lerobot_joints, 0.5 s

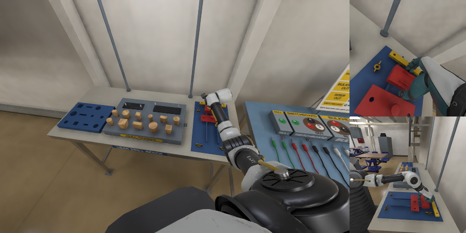R joints 30 27 59 10 -57 22, 557 -523 22, 0 0 -100, 85 -53 0, 64, tips 15 8 125, 23 86 125, 7 86 125, -10 40 66, -21 40 59. Torso joints 448. Base. Head -23 49. Camera 64 -36 672, 61 -25 -75, -39 -92 0
{"j1.pos": 29.9, "j2.pos": 27.5, "j3.pos": 58.8, "j4.pos": 10.2, "j5.pos": -56.6, "j6.pos": 22.0, "grip.pos": 66, "thumb_x.pos": 14.8, "thumb_y.pos": 7.5, "thumb_z.pos": 124.6, "index_x.pos": 23.4, "index_y.pos": 86.1, "index_z.pos": 125.4, "middle_x.pos": 6.6, "middle_y.pos": 86.1, "middle_z.pos": 125.5, "ring_x.pos": -10.1, "ring_y.pos": 40.3, "ring_z.pos": 65.8, "little_x.pos": -21.2, "little_y.pos": 39.5, "little_z.pos": 59.3, "t1.pos": 448.4, "forward.pos": 0.0, "left.pos": 0.0, "turn_left.pos": 0.0, "pan.pos": -22.8, "tilt.pos": 48.7}

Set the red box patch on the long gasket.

{"j1.pos": 29.9, "j2.pos": 27.4, "j3.pos": 58.7, "j4.pos": 10.1, "j5.pos": -56.4, "j6.pos": 22.0, "grip.pos": 56, "thumb_x.pos": 14.8, "thumb_y.pos": 11.5, "thumb_z.pos": 124.5, "index_x.pos": 23.4, "index_y.pos": 81.1, "index_z.pos": 125.3, "middle_x.pos": 6.6, "middle_y.pos": 81.1, "middle_z.pos": 125.5, "ring_x.pos": -10.1, "ring_y.pos": 40.4, "ring_z.pos": 65.1, "little_x.pos": -20.9, "little_y.pos": 39.7, "little_z.pos": 59.2, "t1.pos": 448.4, "forward.pos": 0.0, "left.pos": 0.0, "turn_left.pos": 0.0, "pan.pos": -22.7, "tilt.pos": 48.7}
